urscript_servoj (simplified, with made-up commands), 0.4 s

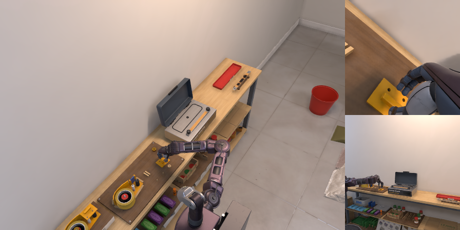R joints 121 78 -123 114 66 -59 51, 483 -340 833, 0 0 -100, 99 -14 0, 28, tips 13 19 105, 20 60 105, 5 59 106, -8 33 56, -18 33 50. Torso joints 491. Base. Camera -246 536 2390, 41 -56 -72, -82 -56 -3
servoj([2.1069, 1.3596, -2.1472, 1.9890, 1.1589, -1.0297, 0.8869])
rq_move(166)
set_thumb([0.013, 0.019, 0.105])
set_index([0.020, 0.060, 0.105])
set_middle([0.005, 0.059, 0.106])
set_ring([-0.008, 0.033, 0.056])
set_little([-0.018, 0.033, 0.050])
set_torso([0.491])
set_base([0.000, 0.000, 0.0000])

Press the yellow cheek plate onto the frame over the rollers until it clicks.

servoj([2.0593, 1.3535, -2.1595, 1.9832, 1.1146, -0.9851, 0.9172])
rq_move(168)
set_index([0.020, 0.059, 0.106])
